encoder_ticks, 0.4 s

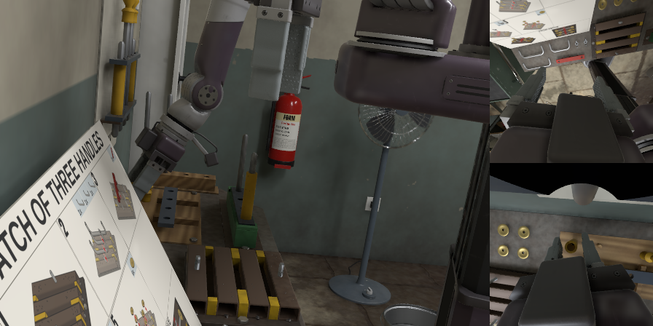R joints -32 64 27 78 -8 -19 3, 481 86 74, 40 30 -87, 60 -80 0, 40. L joints 65 8 9 140 1 23 -66, 165 409 336, 1 0 -100, 0 -100 0, 94. Torso joints 936. Camera 33 987 386, 25 -94 -23, -95 -29 13
1685,2780,2351,2930,1957,1836,2082,40,2788,2135,2149,3638,2059,2312,1299,94,936

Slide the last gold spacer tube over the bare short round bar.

1686,2783,2349,2926,1957,1838,2083,0,2787,2135,2149,3638,2059,2312,1299,94,936
